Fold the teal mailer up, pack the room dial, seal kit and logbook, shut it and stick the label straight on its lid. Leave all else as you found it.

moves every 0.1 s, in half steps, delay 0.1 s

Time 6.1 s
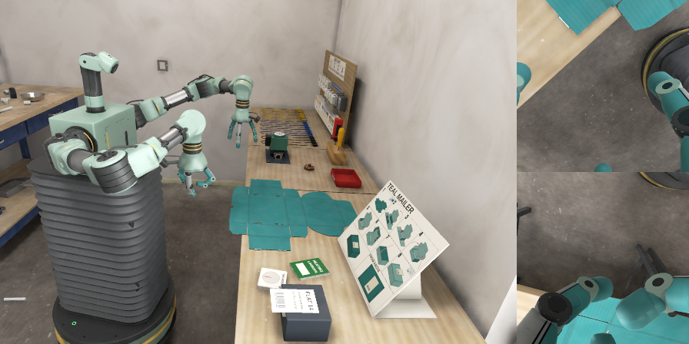C525 R455639501500600500518500598010t500500647i517510609m483509609e415596445 L489630615500600500482500402090t500535657i553467654m446469654e439583664

Lt500451478i474513501m525515501
hold
Lt500494495i492505498m509505498
Lt500505503i488509490m513507490
Lt500515509i493508473m509504473
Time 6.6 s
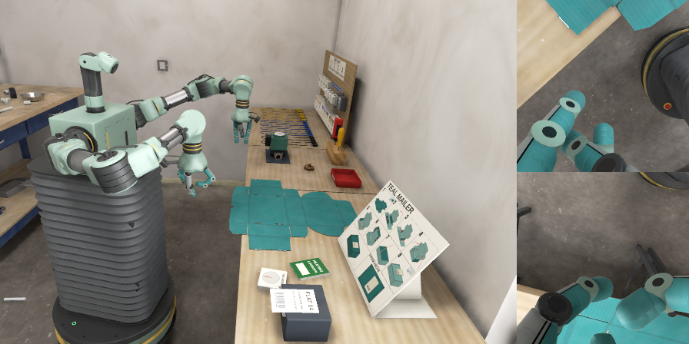C525 R455639501500600500518500598010t500500647i517510609m483509609e415596445 L489630615500600500482500402032t500470633i516486656m482490656e439583664

Lt500527513i500504458m503501458
Lt500523509i509498462m492495462
Lt500521509
Lt500514507i500497489m501498486
Lt500505502i502498497m498498497
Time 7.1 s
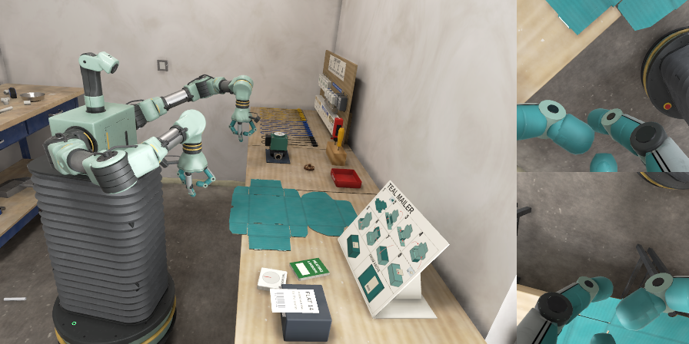C525 R455639501500600500518500598010t500500647i517510609m483509609e415596445 L489630615500600500482500402009t500497646i515492611m485492611e439583664

Li501499498m499499498
B503499502
B511498508
B522496515
B533494522
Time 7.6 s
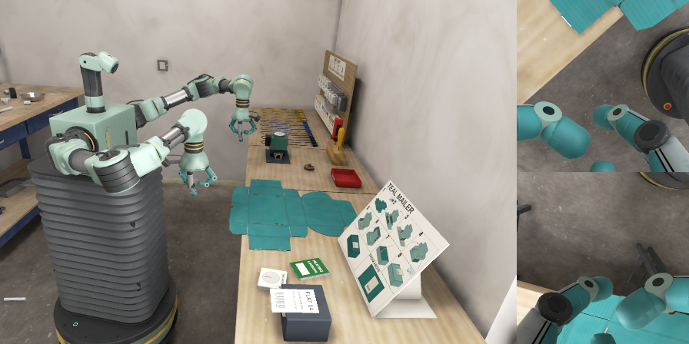C525 R457638502500600500517500599010t500500647i517510609m483509609e417596445 L490629617500600500483500401009t500500647i516491608m484491608e440583664

B542493528
B547492532
B549491533
B549492533
B546493531
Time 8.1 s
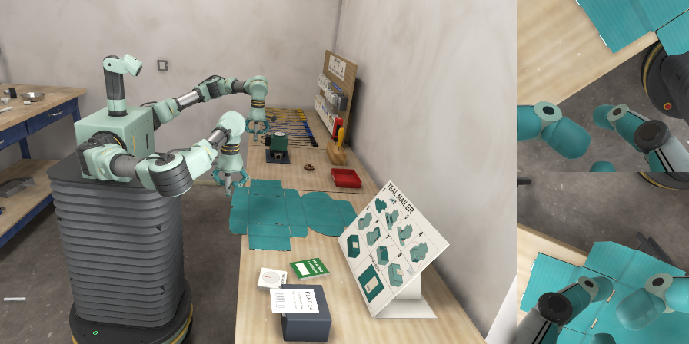C525 R487639506500600500506500600010t500500647i517510609m483509609e450596446 L507630624499600500494500400009t500500647i516491608m484491608e450583666

B539493527
B530494521
B520496514
R492494499 B509499506
hold
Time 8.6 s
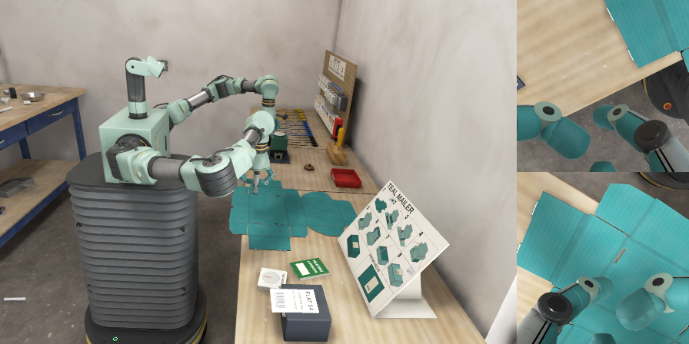C525 R507639511500600500498500600010t500500647i517510609m483509609e477596449 L517630630499600500502500400009t500500647i516491608m484491608e458583669

hold
hold
hold
hold
hold
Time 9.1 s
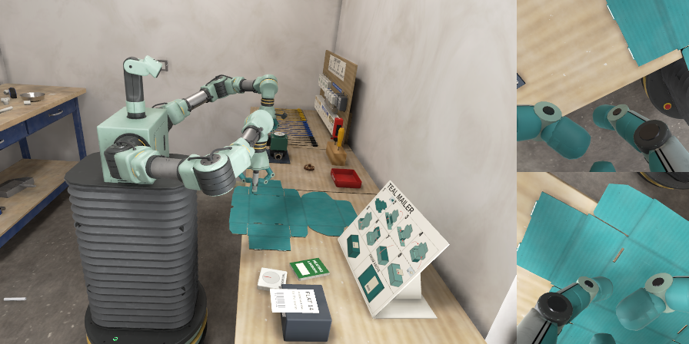C525 R506639512500600500498500600010t500500647i517510609m483509609e478596449 L517630631500600500502500400009t500500647i516491608m484491608e458583669

hold
hold
hold
hold
hold
R526522525499474498500 L480518467506516495500
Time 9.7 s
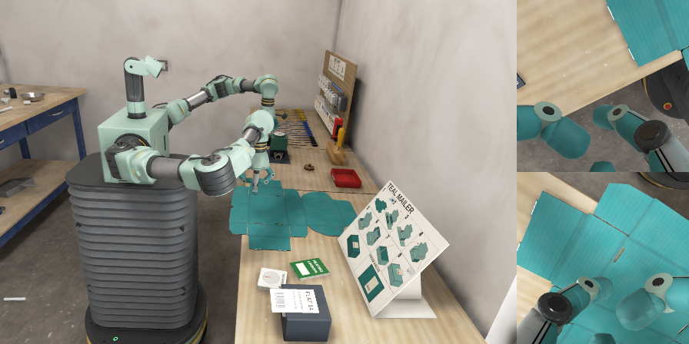C525 R506639512500600500498500600010t500500647i517510609m483509609e478596449 L517630631500600500502500400009t500500647i516491608m484491608e458583669

R552546553495448496500 L462538433514532489500
R575566576494428495500 L448556407520544487500
R583572580492422493500 L446560401521546484500
R584574582494422492500 L446562398521546484500
R584574582494420492500 L445562396521546484500
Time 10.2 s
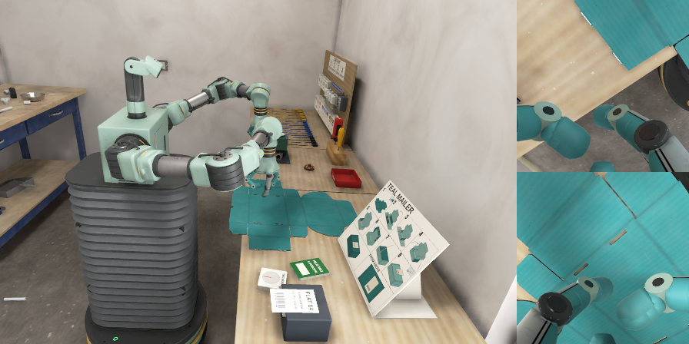C525 R517648522502600497465503593010t500500647i517510609m483509609e485598461 L510638618507599509482510402009t500500647i516491608m484491608e461585667

R584574582494420492500 L445562396520546487500
R584574582492420493500 L446562398520546487500
R583572580494420492500 L446562398520546487500
R582570579494422492500 L446562398519546486500
R572562569495432494500 L444560399519546486500
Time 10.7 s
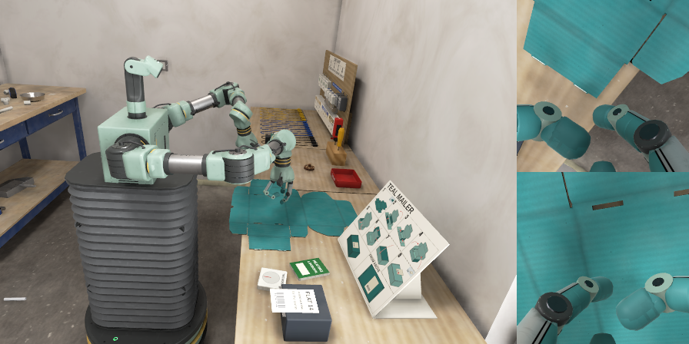C525 R535664539508600495419510559010t500500647i517510609m483509609e491604483 L500652597522595520453528417009t500500647i516491608m484491608e473587654

R558552554495444494500 L443562400521546484500
R535542534498464494500 L443562400521546484500e560522353
R515536516 L443562400522548486500e551526342
R504534505 L441562402522548486500
R500532500 L442558406522548486500
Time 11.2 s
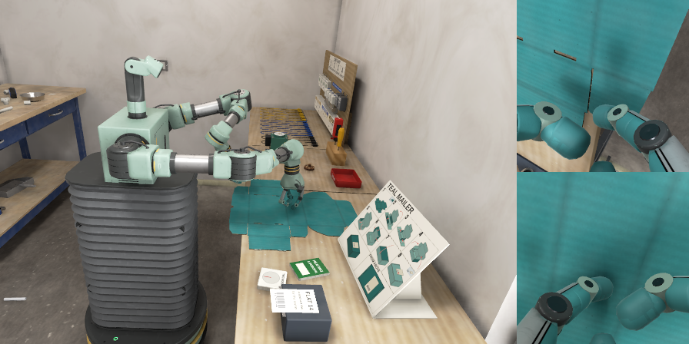C525 R547676550513599496404514525010t500500647i517510609m483509609e493611499 L489665577540589523433546442009t500500647i516491608m484491608e486590625

R497536500 L447552420519544486500
R493546500t500497502 L458542437516536488500
R491546502t500495503 L474526462510522493500
hold
Rt500494504
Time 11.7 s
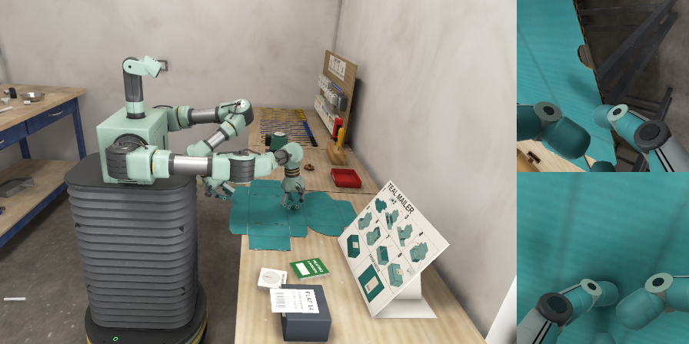C525 R548677550516599497405516525013t500505643i517510609m483509609e493613499 L479675560555581521425559470009t500500647i516491608m484491608e488594593

Rt500493506 L501500502
Rt500492506
Rt500492507
Rt500491508
Rt500490508
Rt500489509
Rt500488509 L501498502
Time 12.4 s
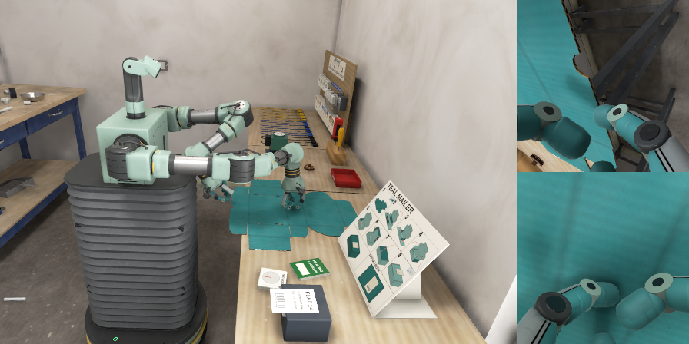C525 R549678550516599497404516525013t500505642i517510609m483509609e493613500 L479676560555581521424559472009t500500647i516491608m484491608e488594592

Rt500487510
hold
Rt500485510 L501498502
Rt500483510
hold
Rt500482510 L502504503
Rt500481510 L504514505
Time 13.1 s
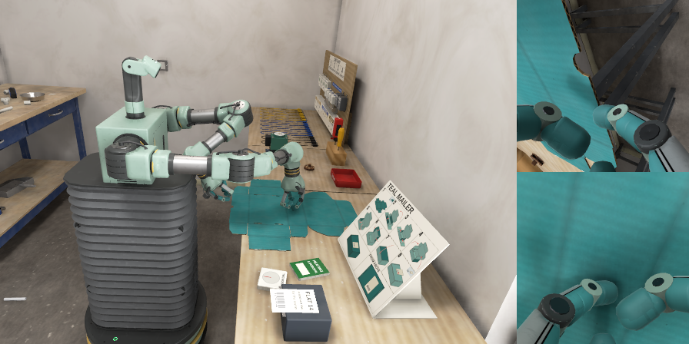C525 R548677550516599497404516525013t500505644i517510609m483509609e493612500 L479676560555581521425559472009t500500647i516491608m484491608e488594592

L506518505e500504497
L511514504e499496498
L514506502e500490503
Rt500481509 L518502501e500492510
Rt500480509 L518500501
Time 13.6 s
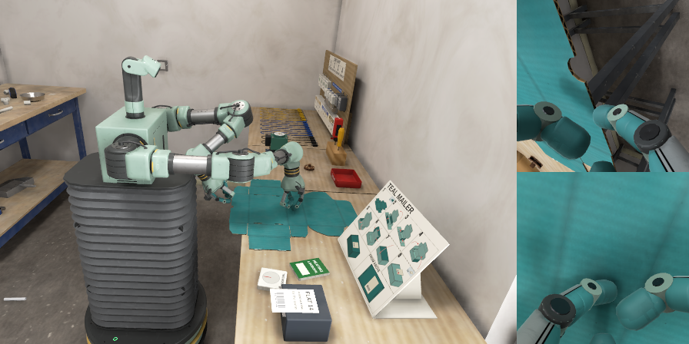C525 R548677550516599497404516525012t500504645i517510609m483509609e493612500 L480678560555581521425559471009t500500647i516491608m484491608e488594592

L514500502
Rt500479510 L511496502
Rt500479510 L511488502
L511476502t500496498
L510464500t500494497
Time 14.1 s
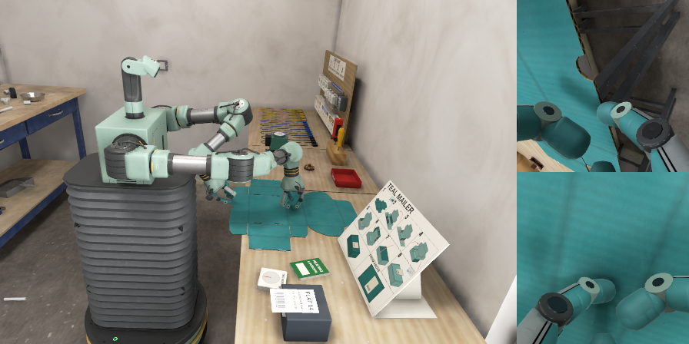C525 R548677550516599497404516525011t500503645i517510609m483509609e493613500 L482678561555581521424559472011t500504649i516491608m484491608e488593594

Rt500478510 L510452500t500492496
L514442499t500491495
L520438500t500490495
Rt500478510 L528442501t500490494
Rt500478510 L531462502t500489494
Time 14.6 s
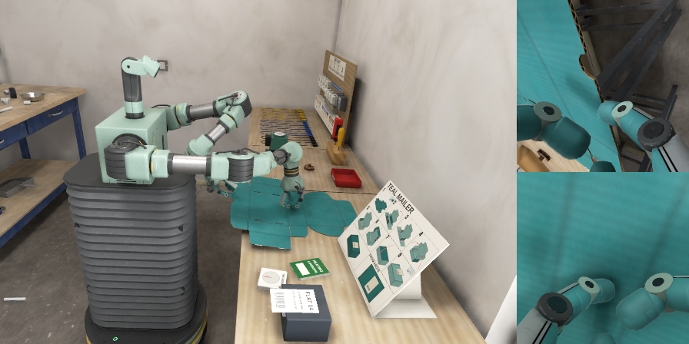C525 R548677550516599497404516525011t500502645i517510609m483509609e493612500 L483668561555581521424558472012t500504649i516491608m484491608e486585597

L530494500
Rt500478509 L530516500t500489494
L534524499t500488494
L536514498
L542500496
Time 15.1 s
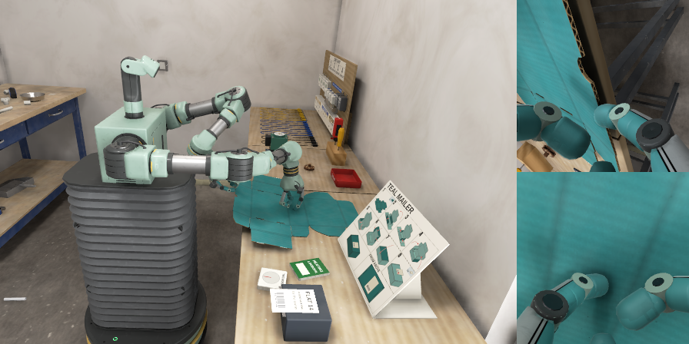C525 R548676550517599497405517525013t500495648i517510609m483509609e493612500 L485665561554581521424558472009t500501647i516491608m484491608e486582600

R493534498t500490505 L530486497
R492504499t500494504 L503478498e496488505
R485484496506518515500t500498502 L470500497
R475476494518550521500 L438542497t500495497
R463474490529580526500t500499501 L429572498t500505503
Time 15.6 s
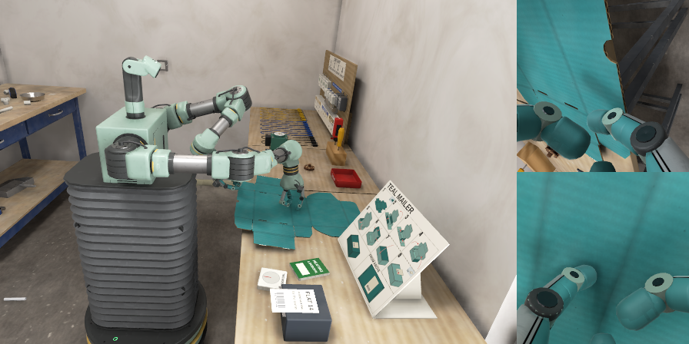C525 R547676551515599497405515526020t500485653i517510609m483509609e493611500 L488664561555581521424559471014t500493643i516491608m484491608e485581601

R452478489536600528500t500509497 L446580498t500507504
R448488487538608531500t500513495 L479564498t500507504
R450498487538612531500 L506540501t500504502
R452502489540612533500t500509495e482580413 L523518500
R452502489538612531500 L531506502
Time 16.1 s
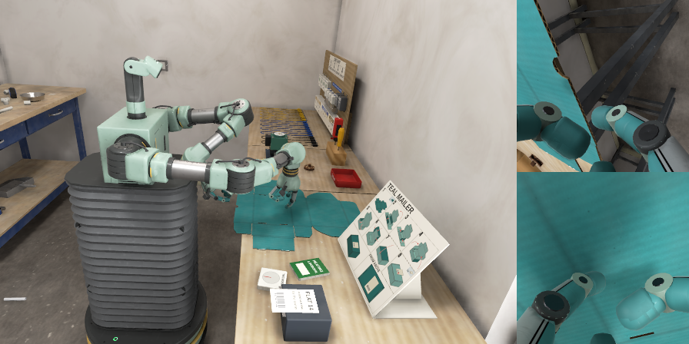C525 R538673549499599517443486581013t500495650i517510609m483509609e492616486 L479678560555581521425559472009t500499646i516491608m484491608e487592590

R460506490532594526500 L527500502
R474518492520558517500 L516498501
R488528497510526507500
R494534499
R497534500
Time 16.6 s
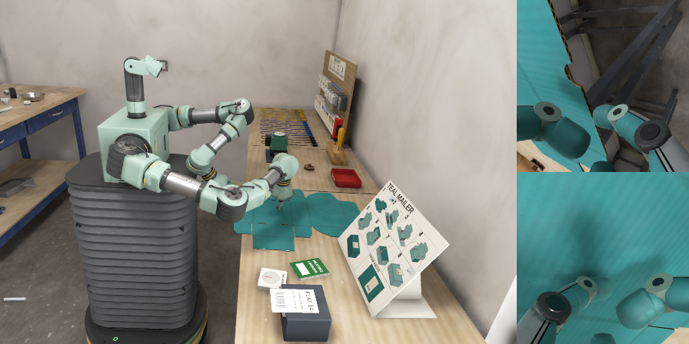C525 R531676548500593537499463593010t500500647i517510609m483509609e487631472 L484678560555581521424559472009t500500647i516491608m484491608e488592593

R499532498
R497532500t500496503
Rt500494504
R498522507t500492505
Rt500491506
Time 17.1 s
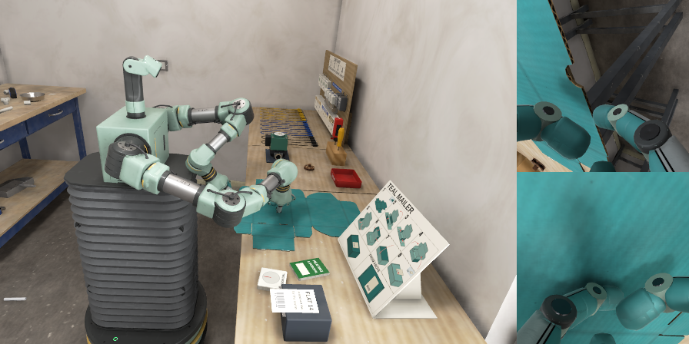C525 R532680546501592539499461592016t500510640i517510609m483509609e486634471 L484678560555581521424559472009t500500647i516491608m484491608e488592593

Rt500488508
Rt500484510
R496510505t500482511 L500496503500502500500
R496486505t500481512 L502490506500504500500
R499462506494494499500t500479512 L504482512e502492529
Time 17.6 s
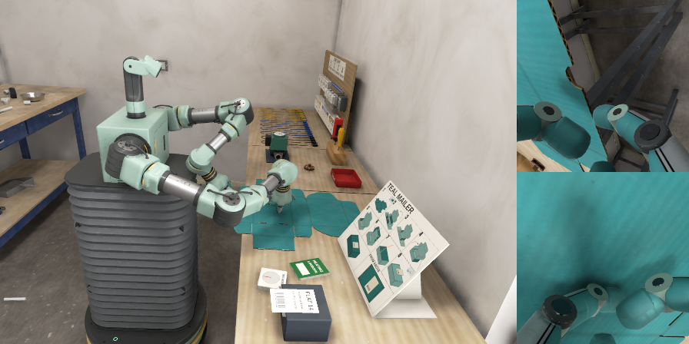C525 R532680547500592539499461592016t500510639i517510609m483509609e486634472 L484678560555581521424559472009t500500647i516491608m484491608e488592593

R515460506484466492500t500480511 L503484510500504500500e501492524
R536468508473432480500t500481509
R550478513465406474500
R555484514463394470500t500491503
R557486512461392472500t500496501
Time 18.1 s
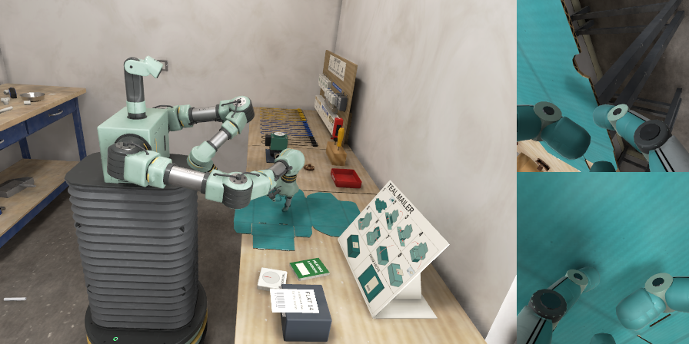C525 R538674549498597524461477589018t500487653i517510609m483509609e491623480 L485676562556581519424559474009t500500647i516491608m484491608e488590596

R557486512460392470500t500507497
R554486512462392469500t500513495 L498498501
R551488512463398470500t500514494
R535504506474426479500t500509496
R518520504
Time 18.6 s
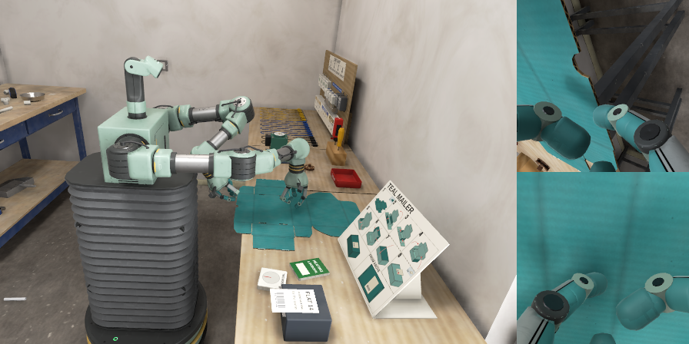C525 R550673550510599499408510538012t500497648i517510609m483509609e493610501 L485676562556581519424559474009t500500647i516491608m484491608e488590596

R503534500t500502499
R499538498499498498500
R497540500
R496542501
R491542502
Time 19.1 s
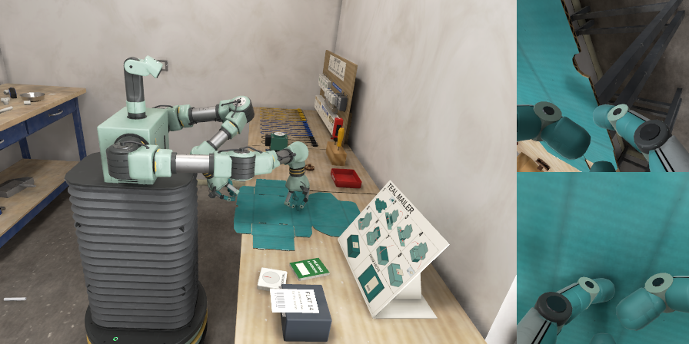C525 R553677550515599496405515527011t500502645i517510609m483509609e492612505 L485676562556581519424559474009t500500647i516491608m484491608e488590596

hold
L503506500
L503512500
L504514502
Rt500495504 L508508501
